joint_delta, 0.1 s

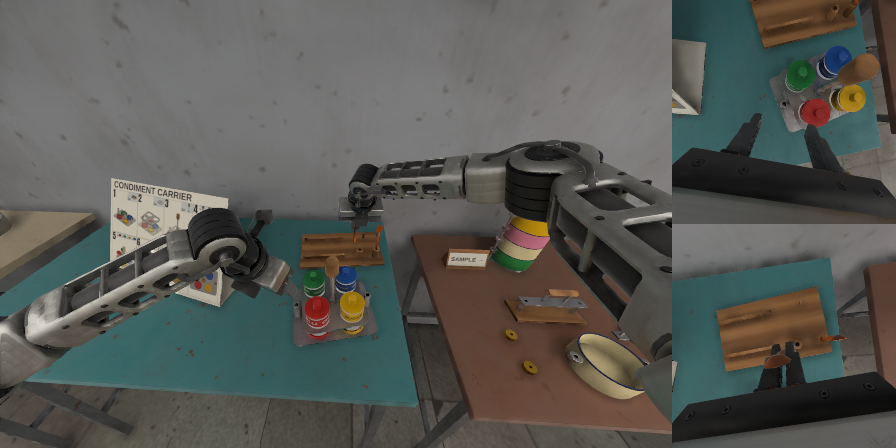R joints 93 28 -112 70 -104 56 60, 637 -200 154, 44 -7 -89, -16 -99 0, 7. L joints 60 28 -67 111 -126 88 35, 444 30 176, 31 -23 -92, -62 -79 -1, 60. Torso joints 469. Base. Camera 125 -20 557, 78 -18 -60, -23 -97 0

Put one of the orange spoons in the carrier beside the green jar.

R531477509553488541557493 L497584537538529501493500 B500500500
